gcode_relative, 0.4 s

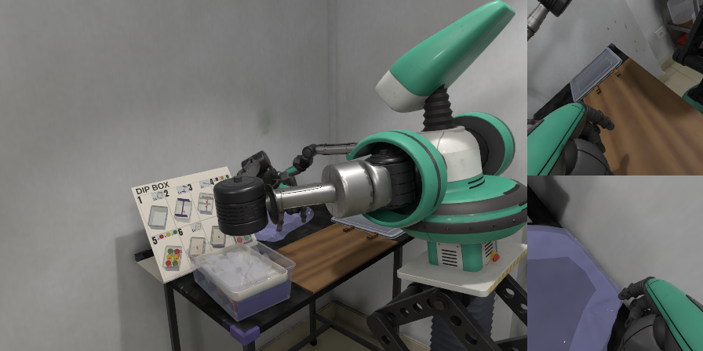R 744 -168 878, 2 1 -100, 94 34 2, 72, tips 15 -12 123, 15 106 124, 6 44 74, -10 40 66, -21 39 60. L 410 137 935, 0 0 -100, 9 100 0, 54, tips 15 -1 126, 15 -95 126, 6 -43 74, -10 -40 66, -21 -39 59. Base. Camera -325 865 1341, 74 -63 -24, -66 -75 -5

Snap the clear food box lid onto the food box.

T2 G91 G1 X0.0 Y0.0 Z0.0 A0.0 B0.0 C0.0 S71.0
T2 M100 (thumb) -0.1 2.5 -0.8
T2 M100 (index) -0.2 -2.1 -0.8
